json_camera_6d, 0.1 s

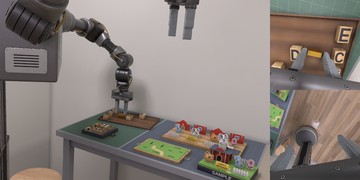R 117 -150 808, -7 97 23, 19 24 -95, 110. L -77 121 1692, -7 97 23, -87 -17 47, 41. Base. Camera 548, 7 -97 -23
{"right": {"position": [0.117, -0.150, 0.808], "rotation": [0.979, 0.027, 0.204, 0.192, 0.236, -0.953], "gripper": 0.110}, "left": {"position": [-0.077, 0.121, 1.692], "rotation": [-0.492, 0.163, -0.855, -0.868, -0.173, 0.466], "gripper": 0.041}, "base": [0.000, 0.000, 0.000]}

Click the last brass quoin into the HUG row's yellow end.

{"right": {"position": [0.117, -0.150, 0.808], "rotation": [0.979, 0.027, 0.204, 0.192, 0.237, -0.952], "gripper": 0.110}, "left": {"position": [-0.077, 0.127, 1.694], "rotation": [-0.492, 0.163, -0.855, -0.868, -0.173, 0.466], "gripper": 0.041}, "base": [0.000, 0.000, 0.000]}
